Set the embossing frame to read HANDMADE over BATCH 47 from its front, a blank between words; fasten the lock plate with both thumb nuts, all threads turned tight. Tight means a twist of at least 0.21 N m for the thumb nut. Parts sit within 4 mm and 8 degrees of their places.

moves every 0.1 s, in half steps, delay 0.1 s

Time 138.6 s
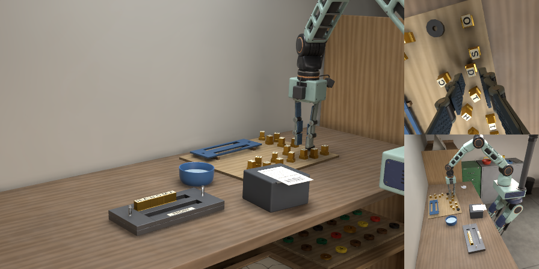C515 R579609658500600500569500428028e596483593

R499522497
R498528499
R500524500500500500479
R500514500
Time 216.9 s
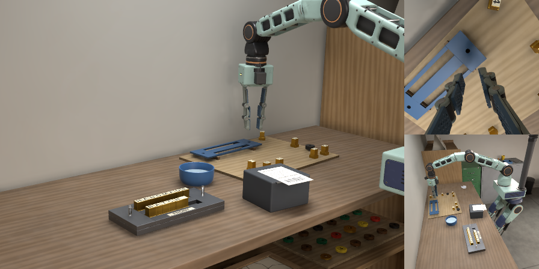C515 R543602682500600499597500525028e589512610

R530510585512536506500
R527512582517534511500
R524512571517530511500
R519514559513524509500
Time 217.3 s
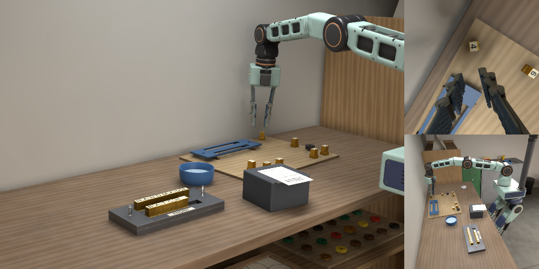C515 R552605703495600509600505494028e593528618

R511516544509516505500
R507516526505510503500
R504512513
R502504505502502501500
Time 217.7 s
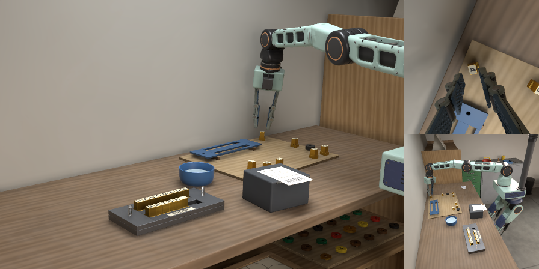C515 R554608711493599514598509483028e596536621

hold
R498498499
hold
hold
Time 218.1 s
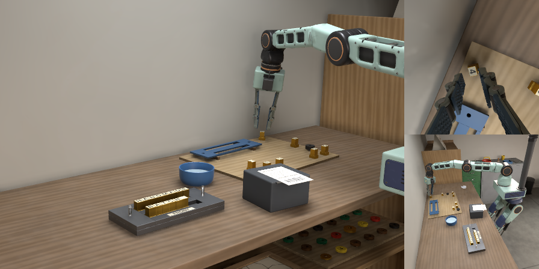C515 R554608711493599515598510482028e596537621

R501512503e503544506
R503524504e505544507
R504534500e500518504
R502524501500500500479e499506502
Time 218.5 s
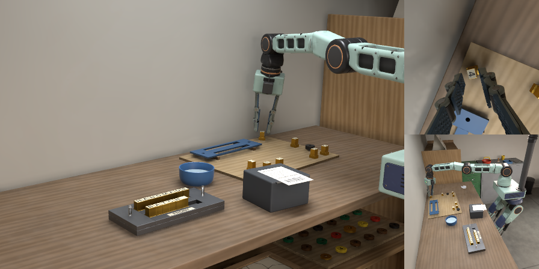C515 R555612712493599515598510482028e597542622

R501518498
hold
hold
hold
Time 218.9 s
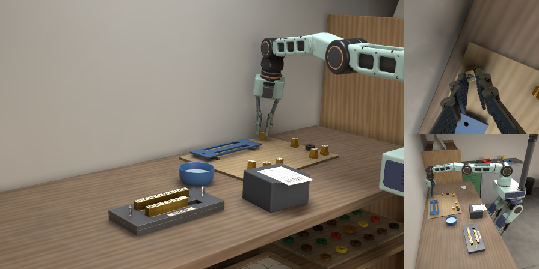C515 R555615712493599515598509482015e597543622

hold
R499496502
R498470504507502495500
R499446502513502489500
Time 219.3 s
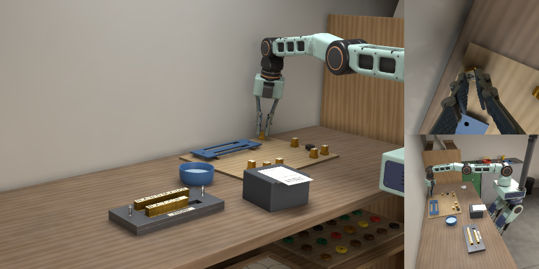C515 R555614712494599515598509482014e597543622

R497442492507498490500
R498464483499494493500
R490476468492486494500
R482476452488480494500
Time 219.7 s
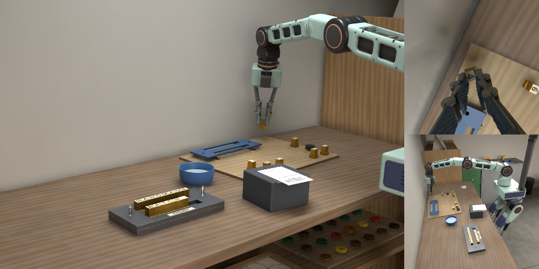C515 R554605710499598519599504484014e594529618

R479480441489474494500
R478484434495470497500
R475482419498466499500e490388450
R466482401500456500500
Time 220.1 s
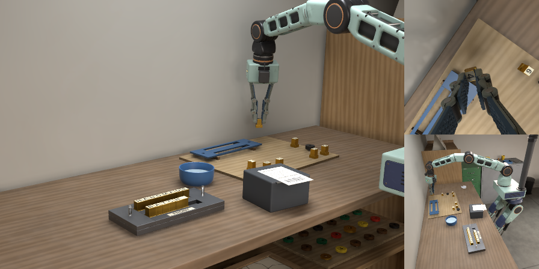C515 R549600696499599513600500506014e592516614

R459486384498448499500
R456490373498444499500
R456494373498446499500
R456498373496446498500
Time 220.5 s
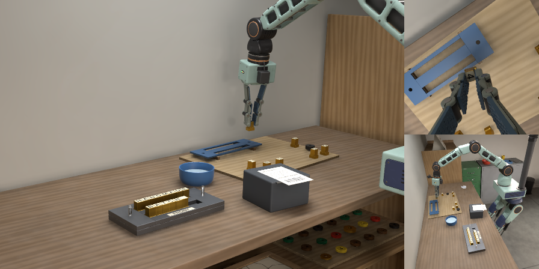C515 R540597671494599513590500544014e592494600

R457500374496444498500
R454500372498442499500
R456500376498444499500
R456500373498444499500
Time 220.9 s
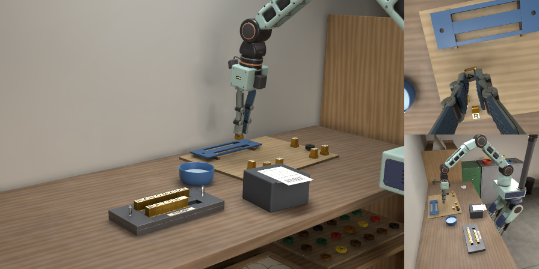C515 R530597643490599509563499578014e593482589

R456500376498446499500
R455500375498446499500
R454500377498444499500
R455500375498444499500
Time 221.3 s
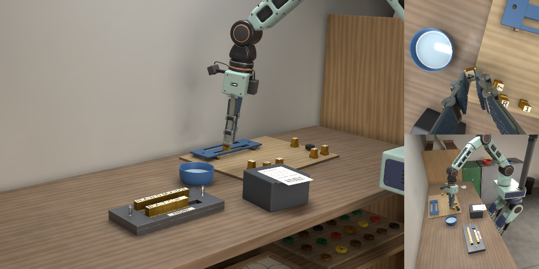C515 R520598615488599504525499597014e592477581

R456500376497444501500
R456504373497444501500
R456506376500444500500
R458510377500446500500
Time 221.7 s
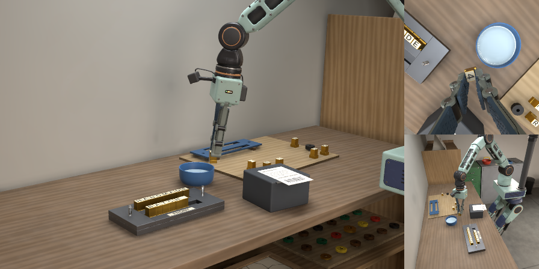C515 R511598591487599499488500599014e588477576

R460512387498450499500
R464512400498456499500
R470514415497462501500
R476514433499470502500
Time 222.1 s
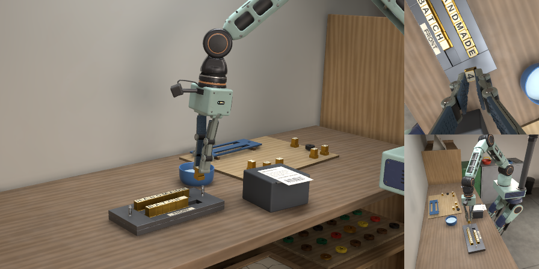C515 R502600566490599494451500587014e581480571

R484514453499480502500
R489516469499486502500
R495522484500492500500
R497534492
